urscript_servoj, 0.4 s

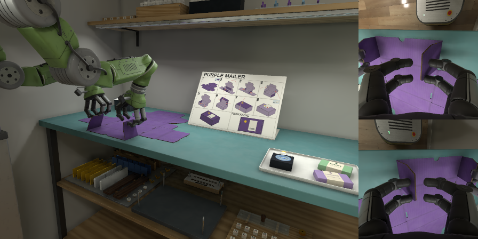R joints -3 -39 67 68 61 -117 -46, 394 -91 59, 0 37 -93, 0 93 37, 22, tips 18 -20 129, 18 18 128, -18 18 128, -18 -20 128. L joints -7 -24 40 89 66 -127 -33, 394 69 59, 0 -36 -93, 0 93 -36, 27, tips 18 26 129, 18 -18 128, -18 -18 128, -18 19 128. Torso joints 830. Base. Camera -308 -733 320, 84 47 -25, 50 -87 3
servoj([-0.0464, -0.6826, 1.1740, 1.1924, 1.0595, -2.0379, -0.8021]) # right
rq_move(211) # right
set_thumb([0.018, -0.020, 0.129]) # right
set_index([0.018, 0.018, 0.128]) # right
set_middle([-0.018, 0.018, 0.128]) # right
set_ring([-0.018, -0.020, 0.128]) # right
servoj([-0.1167, -0.4259, 0.7018, 1.5518, 1.1605, -2.2105, -0.5843]) # left
rq_move(199) # left
set_thumb([0.018, 0.026, 0.129]) # left
set_index([0.018, -0.018, 0.128]) # left
set_middle([-0.018, -0.018, 0.128]) # left
set_ring([-0.018, 0.019, 0.128]) # left
set_torso([0.830])
set_base([0.000, 0.000, 0.0000])

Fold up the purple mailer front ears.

servoj([-0.0466, -0.6459, 1.1063, 1.1611, 1.1235, -1.9354, -0.8773]) # right
rq_move(188) # right
set_thumb([0.018, -0.025, 0.131]) # right
set_index([0.018, 0.024, 0.130]) # right
set_middle([-0.018, 0.024, 0.130]) # right
set_ring([-0.018, -0.027, 0.131]) # right
servoj([-0.1105, -0.3992, 0.6311, 1.5251, 1.1979, -2.0680, -0.6880]) # left
rq_move(189) # left
set_thumb([0.018, 0.025, 0.130]) # left
set_index([0.018, -0.024, 0.131]) # left
set_middle([-0.018, -0.024, 0.131]) # left
set_ring([-0.018, 0.029, 0.133]) # left
set_torso([0.831])
set_base([0.000, 0.000, 0.0005])
